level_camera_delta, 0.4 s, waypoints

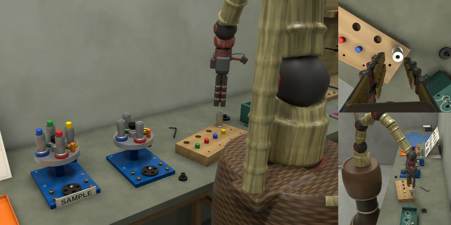R 208 459 1291, 0 100 0, 15 0 99, 38. Base. Camera 618, 0 37 93, 100 -1 0

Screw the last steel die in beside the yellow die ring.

R507526507500484500500 B500501501
